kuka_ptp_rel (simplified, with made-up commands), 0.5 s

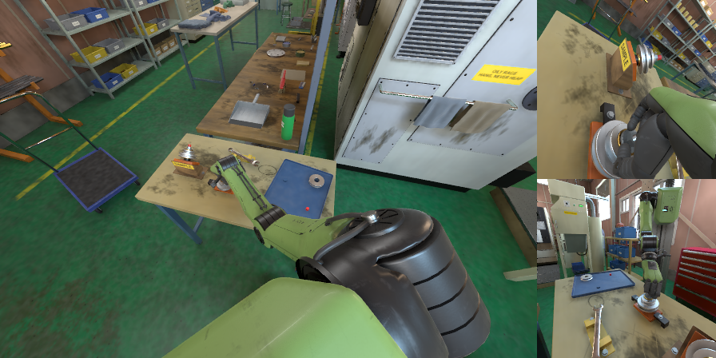R joints 30 -3 63 -55 -15, 655 -120 924, 3 -10 -99, 97 23 0, 12, tips 18 28 107, 18 66 108, 6 44 74, -10 41 66. Torso joints 868. Base. Head -32 54. Camera 113 -37 1614, 50 -32 -80, -53 -85 0

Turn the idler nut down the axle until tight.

PTP_REL {A1 3.61, A2 1.18, A3 -6.08, A4 2.63, A5 1.87}
GRIP(11.7)
SET_middle({middle_x 1.1, middle_y -0.1, middle_z 0.6})
